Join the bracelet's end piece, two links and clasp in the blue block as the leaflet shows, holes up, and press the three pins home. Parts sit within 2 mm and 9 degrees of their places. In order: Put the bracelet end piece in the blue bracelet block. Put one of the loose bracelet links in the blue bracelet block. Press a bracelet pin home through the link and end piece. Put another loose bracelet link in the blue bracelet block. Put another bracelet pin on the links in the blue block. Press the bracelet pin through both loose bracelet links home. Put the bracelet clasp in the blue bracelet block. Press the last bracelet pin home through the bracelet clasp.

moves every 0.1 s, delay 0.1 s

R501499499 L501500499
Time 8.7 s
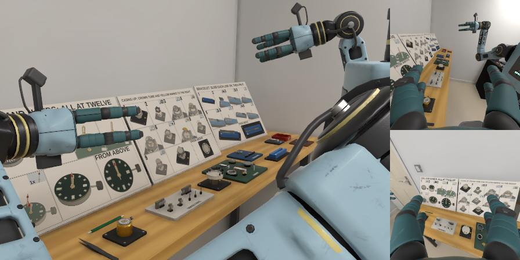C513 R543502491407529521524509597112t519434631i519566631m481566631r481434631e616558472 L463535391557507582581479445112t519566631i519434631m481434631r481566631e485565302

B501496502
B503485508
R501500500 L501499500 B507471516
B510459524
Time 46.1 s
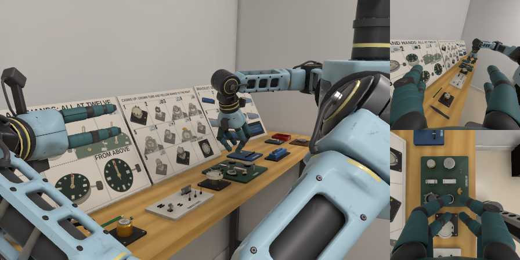C513 R528575516520593532584500446013t519485631i519515631m481515631r481486631e585519527 L452535388519507598596478483112t519566631i519434631m481434631r481566631e507564313

R457500444495501503500
R458501445495500503500
R459504447495500503500
R463509450495500503500
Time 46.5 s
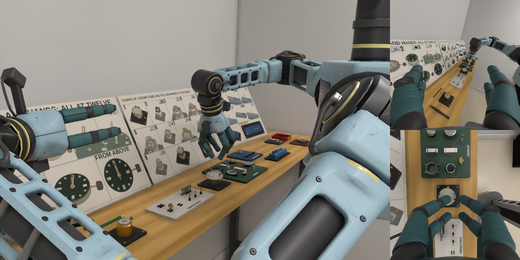C513 R514576497518594527584500446013t519485631i519515631m481515631r481486631e565513523 L451535388519507598596478483112t519566631i519434631m481434631r481566631e507564313

R466515454496500503500
R471522461496500503500e460501480
R477528468497500503500e466507482
R484531478
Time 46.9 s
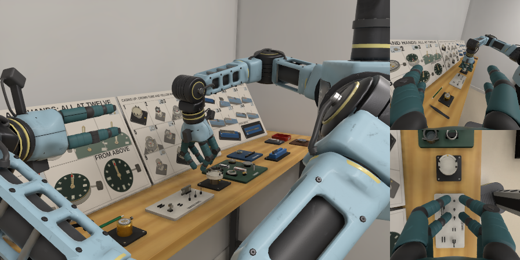C513 R502581481516596523584499446013t519485631i519515631m481515631r481486631e550513516 L451535387519507598596478483112t519566631i519434631m481434631r481566631e507564313

R491530487
R496525494
R499518497
R500510499499500501500
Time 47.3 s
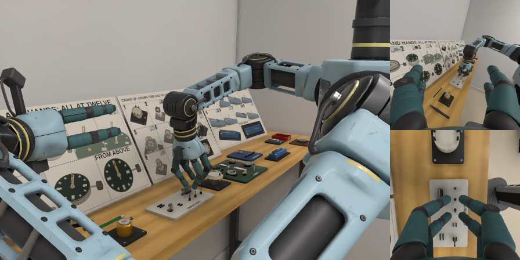C513 R499591476515596522584500446013t519485631i519515631m481515631r481486631e545517513 L451535387519507598596478483112t519566631i519434631m481434631r481566631e507564313

hold
R501500500
hold
hold
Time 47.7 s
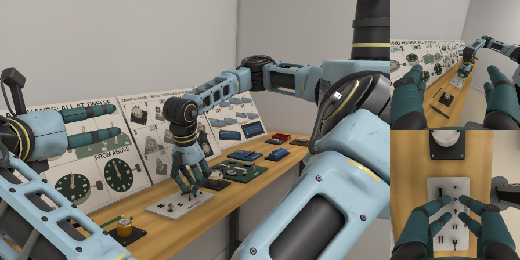C513 R498593476514597522584500446013t519485631i519515631m481515631r481486631e545518513 L452535387519507598596478483112t519566631i519434631m481434631r481566631e507564313

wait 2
R501500501
R502500501
hold
R502500501
hold
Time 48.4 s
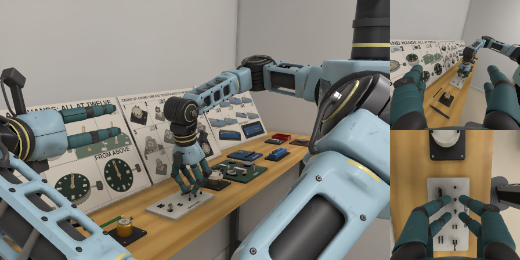C513 R499593477514597522584500446013t519485631i519515631m481515631r481486631e546518514 L452535387519507598596478483112t519566631i519434631m481434631r481566631e507564313

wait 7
R501504500
R501508499
R501511499
R501510500
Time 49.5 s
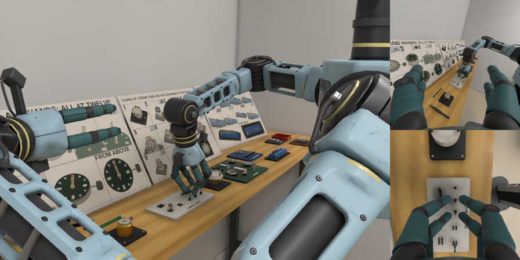C513 R499594476514597522584500446013t519485631i519515631m481515631r481486631e545519513 L452535387519507598596478483112t519566631i519434631m481434631r481566631e507564313

R501506500
hold
hold
hold
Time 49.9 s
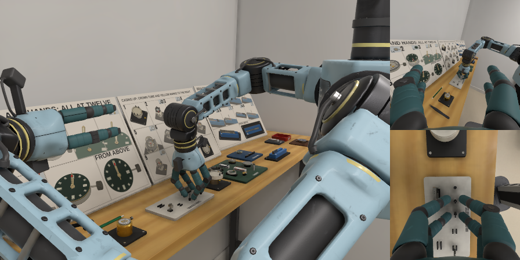C513 R499597476514597522584500446013t519485631i519515631m481515631r481486631e545519513 L452535387519507598596478483112t519566631i519434631m481434631r481566631e507564313

Rm500494500r500506500
hold
hold
Rm500497500
hold
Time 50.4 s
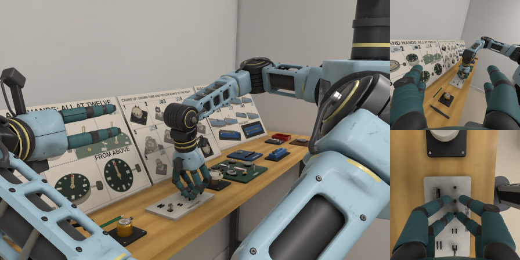C513 R499597476514597522584500446013t519485631i519515631m481510631r481491631e545519513 L451535387519507598596478483112t519566631i519434631m481434631r481566631e507564313

hold
hold
hold
hold
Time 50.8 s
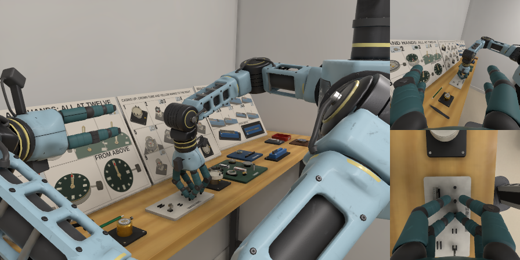C513 R499597476514597522584500446013t519485631i519515631m481508631r481491631e545519513 L452535387519507598596478483112t519566631i519434631m481434631r481566631e507564313

hold
hold
R501498500
R501496500
R501494500
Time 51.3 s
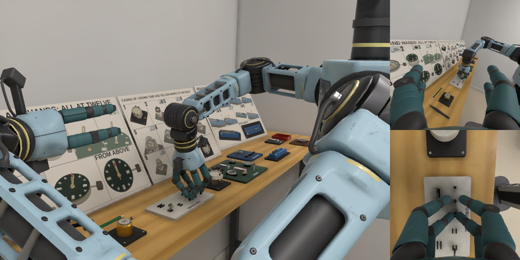C513 R499596476514597522584500446013t519485631i519515631m481508631r481491631e545519513 L451535387519507598596478483112t519566631i519434631m481434631r481566631e507564313

R501492500
R501488500
R501485500
R502485500
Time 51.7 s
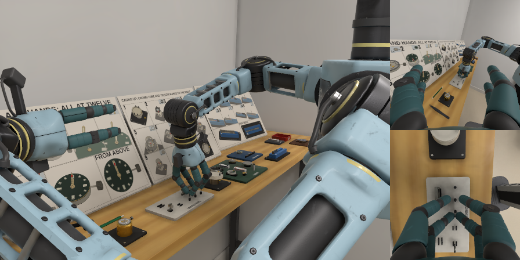C513 R498593476514597522584500446013t519485631i519515631m481508631r481491631e546518514 L452535387519507598596478483112t519566631i519434631m481434631r481566631e507564313

R502488500
R501492500
hold
hold
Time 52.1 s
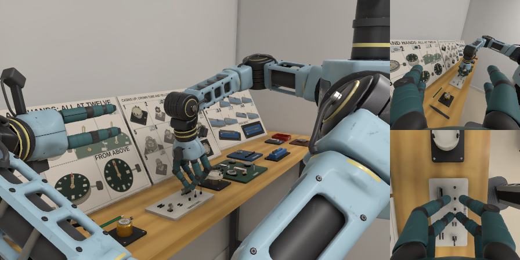C513 R499589476514597522584500446013t519485631i519515631m481508631r481491631e546517514 L452535387519507598596478483112t519566631i519434631m481434631r481566631e507564313

hold
R502495501
R503489502
R507479508
R513472515
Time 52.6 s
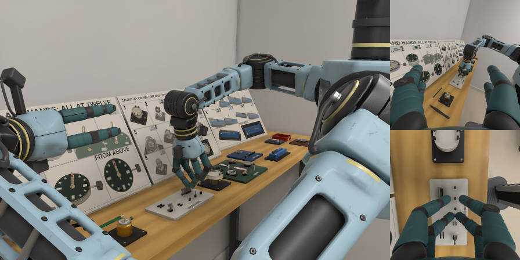C513 R499587477514597522584500446013t519485631i519515631m481508631r481491631e548515515 L451535387519507598596478483112t519566631i519434631m481434631r481566631e507564313

R522470528
R531474540
R538482549
R541489554
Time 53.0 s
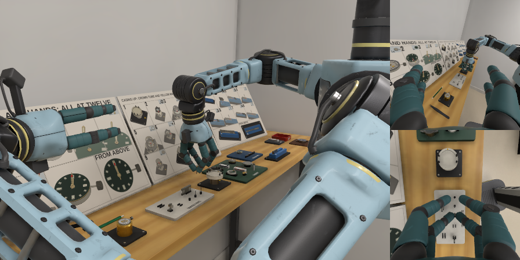C513 R506578487513597521584500446013t519485631i519515631m481508631r481491631e562514522 L451535387519507598596478483112t519566631i519434631m481434631r481566631e507564313

R543495555
R543498555
R543500554
R543500555
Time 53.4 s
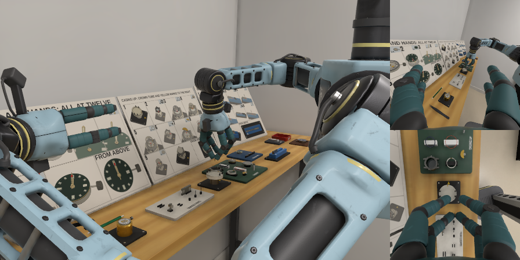C513 R520576506513597521584500446013t519485631i519515631m481508631r481491631e584519527 L452535387519507598596478483112t519566631i519434631m481434631r481566631e507564313

R543500555
R543500555
R543500555
R543500555e543519486
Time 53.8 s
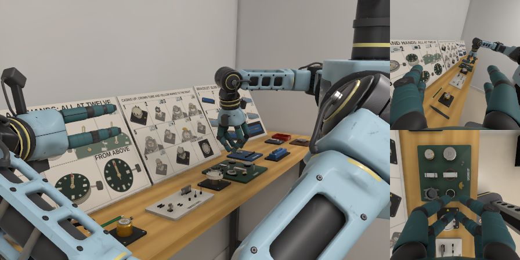C513 R534576525513597521584500446013t519485631i519515631m481508631r481491631e604526526 L452535388519507598596478483112t519566631i519434631m481434631r481566631e507564313

R543499555e539520485
R543500554
R543500554
R543500555
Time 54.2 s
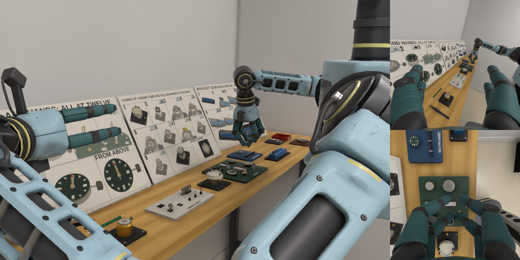C513 R546576542514597520584500446013t519485631i519515631m481508631r481491631e614531522 L452535388519507598596478483112t519566631i519434631m481434631r481566631e507564313

R543500555
R543500555e514506491
R543500554e509504494
R542501553e504503497
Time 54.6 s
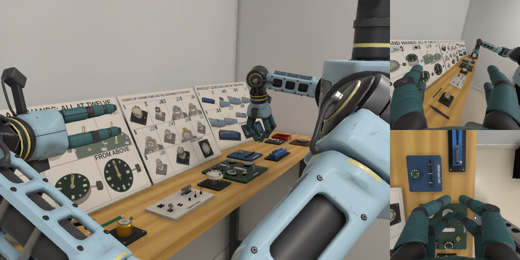C513 R561576564514597520584499446013t519485631i519515631m481508631r481491631e622534518 L452535388519507598596478483112t519566631i519434631m481434631r481566631e507564313

R540504551e501501499
R538507548502500500500
R534513542
R529518536
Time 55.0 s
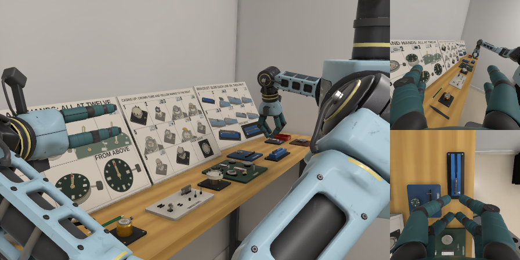C513 R574578581514597520584500446013t519485631i519515631m481508631r481491631e622534518 L452535388519507598596478483112t519566631i519434631m481434631r481566631e507564313

R522523526
R515524518
R509520509
R504515504
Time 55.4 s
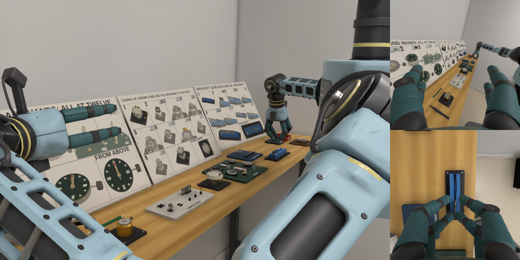C513 R581586591514597521584500446013t519485631i519515631m481508631r481491631e620533518 L452535388519507598596478483112t519566631i519434631m481434631r481566631e507564313

hold
hold
hold
hold
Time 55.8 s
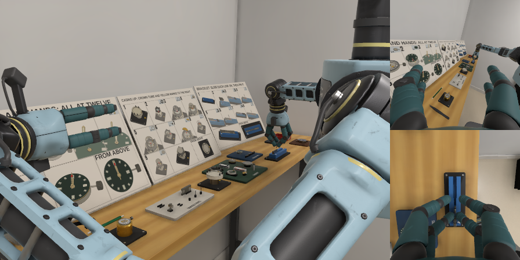C513 R581589591514597522584500446013t519485631i519515631m481508631r481491631e620533518 L452535388519507598596478483112t519566631i519434631m481434631r481566631e507564313

hold
hold
R500499498
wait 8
R501500498
hold
R501501498
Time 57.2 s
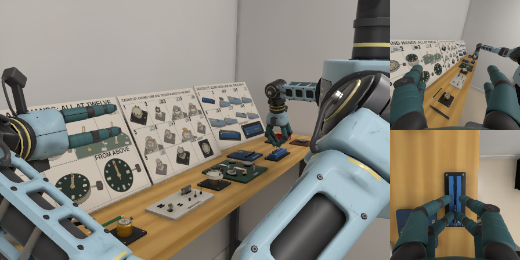C513 R581589591514597522584500446013t519485631i519515631m481508631r481491631e621533518 L452535388519507598596478483112t519566631i519434631m481434631r481566631e507564313

R501501499
R501501499
hold
hold
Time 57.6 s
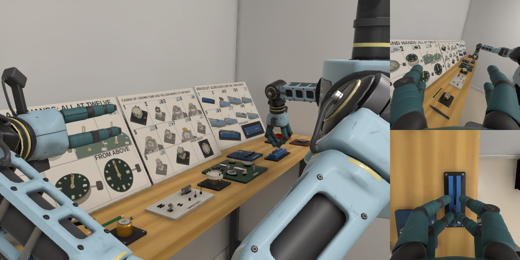C513 R581590591514597522584500446013t519485631i519515631m481508631r481491631e620533518 L452535388519507598596478483112t519566631i519434631m481434631r481566631e507564313

hold
R501500499
R500501499
R500502499
R500502499
R501502499
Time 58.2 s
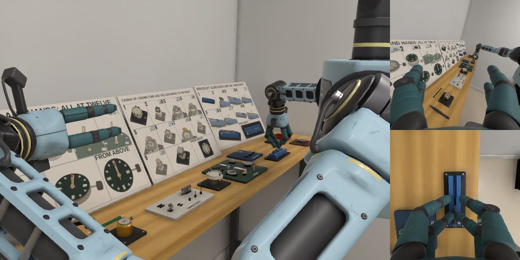C513 R581590591514597522584500446013t519485631i519515631m481508631r481491631e620533518 L452535388519507598596478483112t519566631i519434631m481434631r481566631e507564313

hold
hold
hold
hold
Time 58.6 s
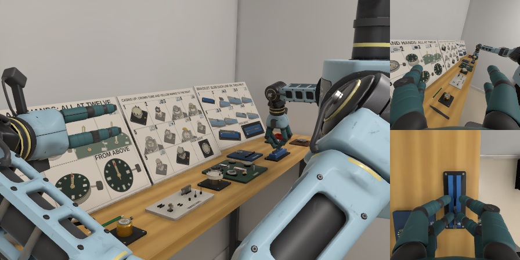C513 R581591591514597522584500446013t519485631i519515631m481508631r481491631e620533518 L452535388519507598596478483112t519566631i519434631m481434631r481566631e507564313

Rm500503500r500498500
hold
Rm500502500
hold
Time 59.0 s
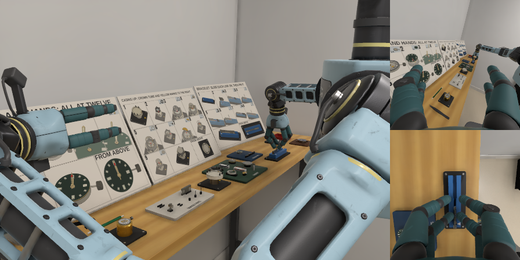C513 R581591591514597522584500446013t519485631i519515631m481511631r481490631e620533518 L452535388519507598596478483112t519566631i519434631m481434631r481566631e507564313

hold
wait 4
R501496498e499503501
R501491498e500503500
R501487497e501504499
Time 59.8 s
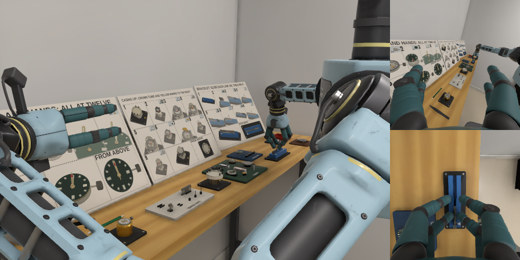C513 R581591591514597522584500446013t519485631i519515631m481511631r481489631e620533518 L452535388519507598596478483112t519566631i519434631m481434631r481566631e507564313

R502485493499501500500e503501498
R503489483498501501500e509503494
R505494473496500502500e515507489
R505498469495500503500e518507486
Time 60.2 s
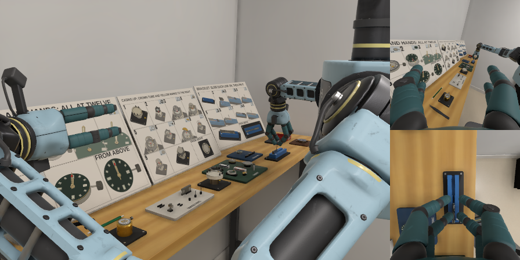C513 R582587588513597520584500445013t519485631i519515631m481511631r481489631e624535516 L452535388519507598596478483112t519566631i519434631m481434631r481566631e507564313

R505500470495500503500e516507487
R504500477496500503500
R503500484
hold
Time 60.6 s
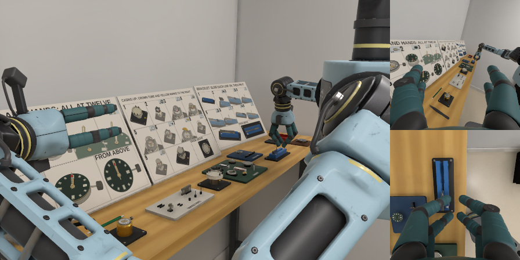C513 R584586579510598516584500445013t519485631i519515631m481511631r481489631e629537512 L452535388519507598596478483112t519566631i519434631m481434631r481566631e507564313

R501500496
hold
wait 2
Rt500505500i500495500m500494500r500504500
hold
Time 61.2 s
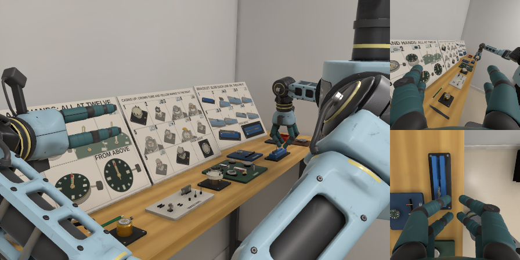C513 R584587578510598515584500445013t519485631i519514631m481511631r481489631e629537512 L452535388519507598596478483112t519566631i519434631m481434631r481566631e507564313

Rt500505500i500495500m500494500r500504500
Rt500505500i500495500r500504500
Rt500505500i500495500r500504500
Rt500505500i500495500
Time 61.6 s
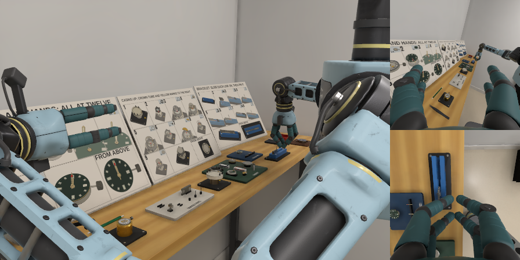C513 R584587578510598515584500445000t519492631i519508631m481506632r481492631e629537512 L452535388519507598596478483112t519566631i519434631m481434631r481566631e507564313

Rt500506497i500490496m500488494r500511495
Rt500509495i500485492m500484491r500516492
Rt500503498i500495497m500493497r500507497
Ri500495498
R501499500500500501500m500494497
R501499501501500502500i500495498m500494497r500506497
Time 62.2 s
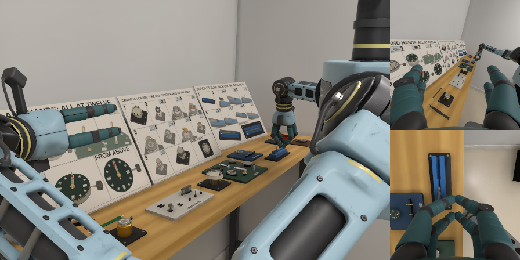C513 R584587578509598515584500445000t519494631i519507631m481506632r481494632e629537512 L452535388519507598596478483112t519566631i519434631m481434631r481566631e507564313

R501499504503500504500
R502499508505500507500m500494497
R502499511506500509500t500502499i500495498r500505497
R502499514507500511500m500495497
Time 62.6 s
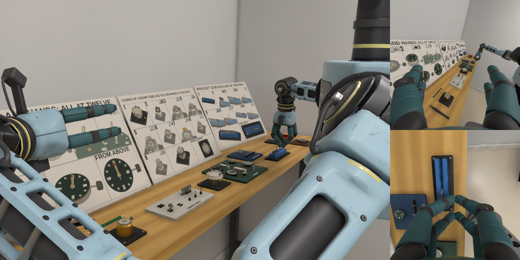C513 R584587580504598518584507445000t519494631i519507631m481506632r481494631e630538511 L452535388519507598596478483112t519566631i519434631m481434631r481566631e507564313

R502499515508500512500i500496498
R502499515509500512500r500505498
R502500514509500512500e506512490
R502499513508500511500e504513491
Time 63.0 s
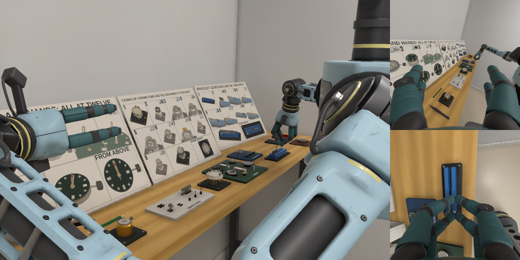C513 R584587586489595528581525447000t519494631i519507631m481506631r481494631e633541508 L452535388519507598596478483112t519566631i519434631m481434631r481566631e507564313

R502501512507500510500
R501502509506500508500
R501504506
R501504502502500503500m500496498r500504498
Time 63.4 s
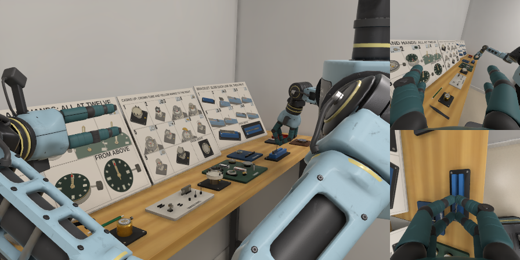C513 R584587590480592534578536449000t519494631i519507631m481506631r481494631e633544506 L452535388519507598596478483112t519566631i519434631m481434631r481566631e507564313

R501504500t500502499
hold
hold
hold
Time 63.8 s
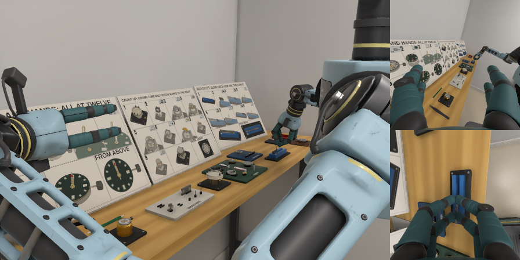C513 R584589590478591534578537449000t519494631i519507631m481506631r481494631e634545505 L452535388519507598596478483112t519566631i519434631m481434631r481566631e507564313

R501500499
R501501499
R500502499
R500502499
R500502499m500496498
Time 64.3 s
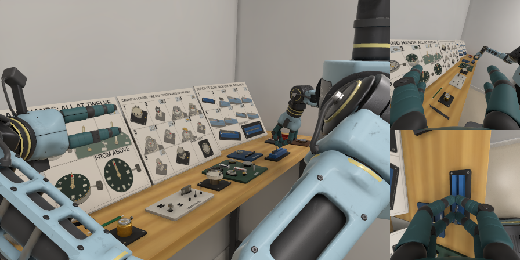C513 R583589590478591534578537449000t519494631i519507631m481506631r481494631e634545505 L452535388519507598596478483112t519566631i519434631m481434631r481566631e507564313

R500502500t500502499
R500502500
R500503500i500497498
R501504499r500503498
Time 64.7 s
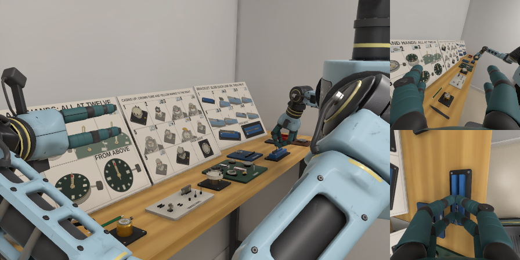C513 R583590590478591534578538449000t519494631i519507631m481506631r481494630e633545505 L452535388519507598596478483112t519566631i519434631m481434631r481566631e507564313

R501505499
R501505499
R501506500m500497498
R501506500
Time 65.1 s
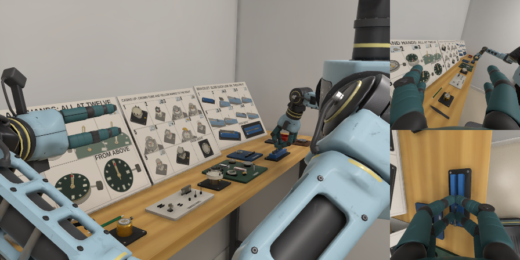C513 R583592590478591534578538449000t519494630i519507630m481506630r481493630e634545505 L452535388519507598596478483112t519566631i519434631m481434631r481566631e507564313

R501506500
R502507500
R502507501
hold
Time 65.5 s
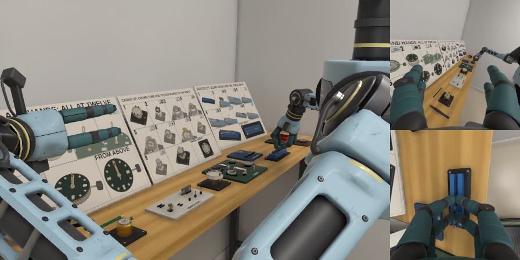C513 R583593590478591535577538449000t519494630i519507630m481506630r481493629e633545505 L452535387519507598596478483112t519566631i519434631m481434631r481566631e507564313

Rm500497499
hold
R501502500
hold
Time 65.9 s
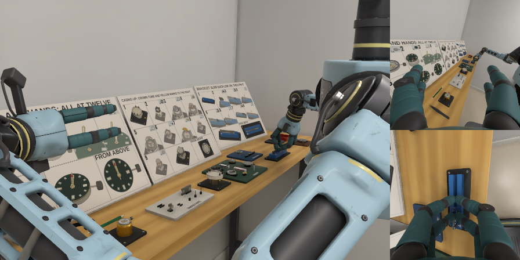C513 R583594591478591534578538449000t519494630i519507630m481506630r481493629e633545505 L452535387519507598596478483112t519566631i519434631m481434631r481566631e507564313

hold
R501499499
R501495499e500502499
R500488499e500500500
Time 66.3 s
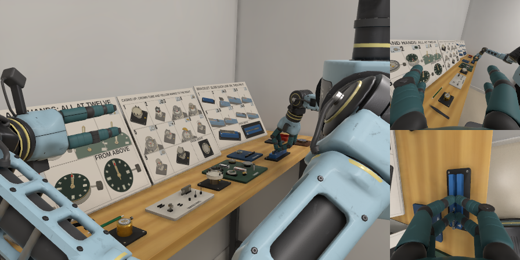C513 R583593590478591534578538449000t519494630i519507630m481506630r481493630e633545505 L452535388519507598596478483112t519566631i519434631m481434631r481566631e507564313

R500479499e500498501
R500477498e500496502
R500480498e500497501
R500488499
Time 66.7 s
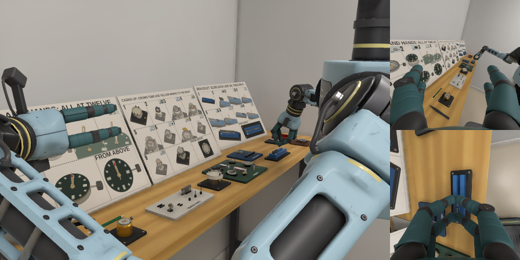C513 R583587590478591534578538449000t519494630i519507630m481506630r481493630e634545505 L452535388519507598596478483112t519566631i519434631m481434631r481566631e507564313

R501494499
hold
R501499499
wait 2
R500496498t500500499i500498499m500498499r500502499
R499491497t500496500i500503500m500504500r500496500
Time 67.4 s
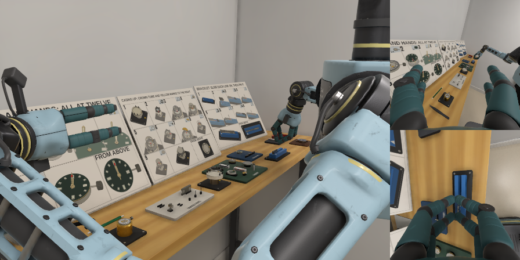C513 R583585590478591534578537449000t519494630i519507630m481506630r481493630e633544506 L452535388519507598596478483112t519566631i519434631m481434631r481566631e507564313

R495485492501500499500t500491501i500508501m500510501r500490501
R488480483501501498500t500491501i500509501m500511501r500489501
R479479471501501496500m500508501r500493501e504497497
R470481459501501495500t500498500i500503500m500503500e504498496
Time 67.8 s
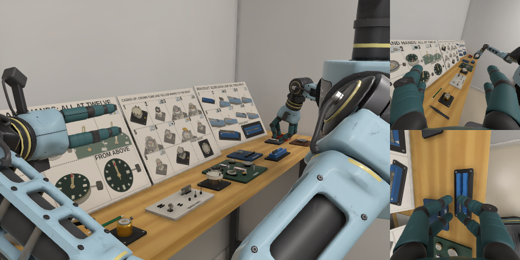C513 R581580587480591535578537449012t519485631i519514631m481515631r481484631e635543505 L452535388519507598596478483112t519566631i519434631m481434631r481566631e507564313

R463487451501500494500e503497498
R460492446501501494500m500499500r500501500e500497501
R458496445501501494500t500501500e497494506
R458498444501501493500m500499500e491494512
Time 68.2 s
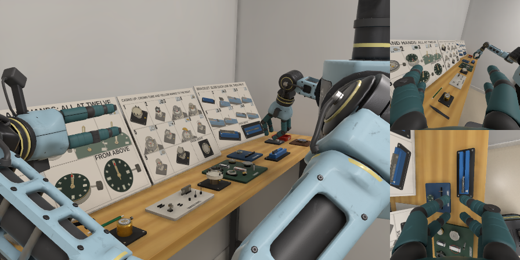C513 R569576571487592538580532449015t519484631i519516631m481516631r481484631e635542505 L452535388519507598596478483112t519566631i519434631m481434631r481566631e507564313

R458499445501500493500i500499500
R459499445501500493500m500499500r500501500
R459499445500501494500e474486527
R459499444500501494500m500499500e466484531
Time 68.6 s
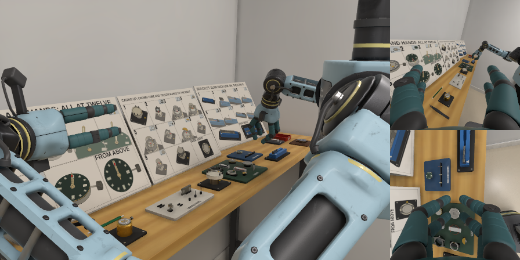C513 R555576552495591540582527449014t519485631i519515631m481516631r481484631e629538511 L452535388519507598596478483112t519566631i519434631m481434631r481566631e507564313

R458499444500501494500e456482534
R458499445501501493500
R458499445501501493500
R459499445501501493500
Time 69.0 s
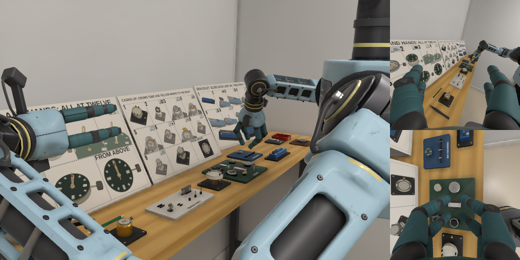C513 R541575533503591542583522448013t519485631i519515631m481515631r481485631e612530523 L452535388519507598596478483112t519566631i519434631m481434631r481566631e507564313

R459499444501501494500
R459499444501501494500
R458499444501501494500
R458499445500500493500
